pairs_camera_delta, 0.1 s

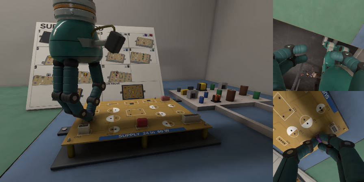R -94 36 234, 0 96 26, -39 24 -89, 0, tips 0 -9 146, 12 9 147, -12 5 145. L -355 -57 2, -1 97 26, 89 -11 44, 43, tips 0 31 130, 12 -29 130, -12 -29 131. Base. Head -11 15. Camera 148, 0 -97 -26

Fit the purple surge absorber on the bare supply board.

R: position x=+0 y=+1 z=+0 grip=+4 thumb thumb_x=+0 thumb_y=-3 thumb_z=+0 index index_x=+0 index_y=+3 index_z=+0 middle middle_x=+0 middle_y=+3 middle_z=+0 | L: grip=-1 thumb thumb_x=+0 thumb_y=+0 thumb_z=+0 index index_x=+0 index_y=+0 index_z=+0 middle middle_x=+0 middle_y=+0 middle_z=+0 | base forward=+0 left=+0 turn_left=+0.0 | head pan=-0.1 tilt=+0.0
